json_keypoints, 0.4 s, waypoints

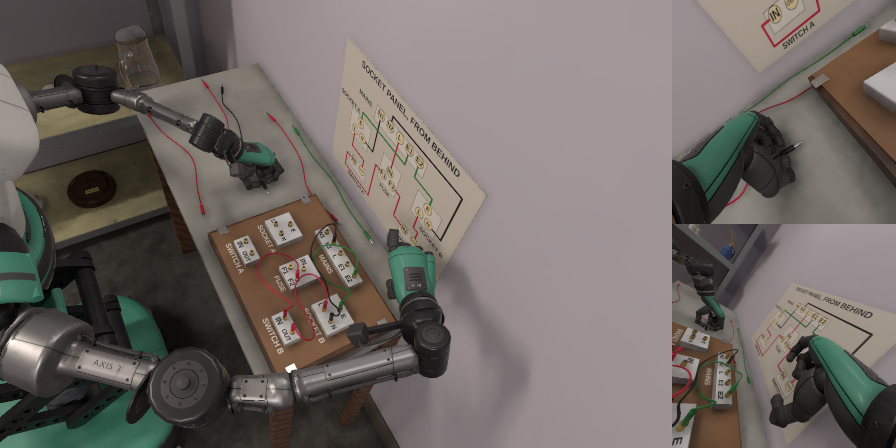R 671 -349 170, 24 52 -82, 35 74 58, 37, tips 15 11 112, 15 83 114, 6 43 74, -10 40 66, -21 39 59. L 593 42 -5, 2 -8 -100, -100 -3 -1, 5, tips 17 -32 106, 18 -61 107, 7 -43 75, -10 -40 66, -22 -39 60. Base. Camera 312 -644 900, 35 46 -82, 87 -48 10
{"right": {"points": [641.6, -411.3, 267.6, 661.1, -369.4, 153.4, 680.9, -327.7, 186.1], "thumb": [14.9, 11.3, 112.3], "index": [14.9, 82.6, 113.7], "middle": [6.4, 43.2, 74.3], "ring": [-9.7, 39.9, 66.0], "little": [-21.3, 39.2, 59.5]}, "left": {"points": [591.4, 51.1, 114.6, 580.7, 41.4, -5.2, 605.9, 42.1, -4.8], "thumb": [17.3, -32.2, 105.8], "index": [18.3, -61.4, 107.3], "middle": [6.6, -43.4, 74.7], "ring": [-10.0, -40.2, 65.9], "little": [-21.6, -38.7, 60.0]}, "base": [0.0, 0.0, 0.000]}

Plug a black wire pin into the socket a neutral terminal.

{"right": {"points": [641.9, -410.9, 267.2, 661.0, -369.4, 152.6, 681.2, -327.1, 185.6], "thumb": [14.9, 11.1, 112.5], "middle": [6.4, 43.2, 74.5], "ring": [-9.7, 39.8, 66.0], "little": [-20.7, 38.8, 58.7]}, "left": {"points": [591.8, 51.2, 112.5, 583.7, 41.6, -7.3, 603.7, 42.1, -7.0], "thumb": [17.3, -37.2, 106.9], "index": [18.3, -53.8, 108.0], "middle": [6.6, -43.4, 74.8], "ring": [-10.0, -40.2, 65.7], "little": [-20.8, -38.8, 58.8]}, "base": [0.0, -0.3, -0.001]}
